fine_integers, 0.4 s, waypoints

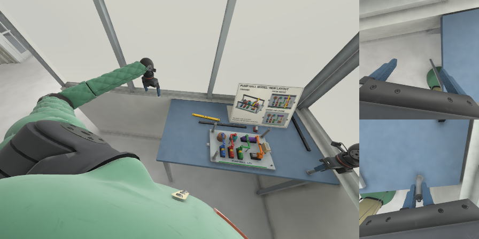R 676 -521 74, 0 0 -100, 50 -87 0, 15. L 658 588 170, 0 0 -100, 0 -100 0, 110. Base. Camera 127 38 754, 54 32 -78, 50 -86 0
67634,-52080,7436,30325,8046,36,1507,65830,58841,16973,31408,-23,-47,11000,0,0,0

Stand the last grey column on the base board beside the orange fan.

62613,-38585,12194,30724,6614,51,706,65805,58897,16974,31409,-23,-41,11000,4,5,5
